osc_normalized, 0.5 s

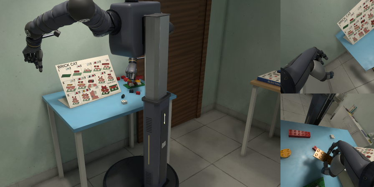R 259 -287 83, 0 0 -100, -42 91 0, 17, tips 17 24 108, 18 65 108, 7 45 63, -10 43 56, -22 42 50. L 291 449 373, 0 0 -100, -94 34 0, 31, tips 15 -15 124, 15 -78 125, 6 -43 74, -10 -40 66, -21 -40 59. Base. Camera -778 1125 722, 52 -76 -39, -82 -57 -1

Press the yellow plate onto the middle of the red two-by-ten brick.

[0.287, -0.366, 0.060, 0.003, -0.009, 0.589, 0.97, 0.000, 0.000, 0.000, 0.000, 0.000, 0.000, 0.000, 0.000, 0.000, 0.000, 0.000, 0.000, 0.000, 0.000, 0.000, 0.000, 0.000, 0.000, 0.000, 0.000, 0.000, 0.36, 0.000, 0.000, 0.000, 0.000, 0.000, 0.000, 0.000, 0.000, 0.000, 0.000, 0.000, 0.000, 0.000, 0.000, 0.000, 0.000, 0.000, 0.000]
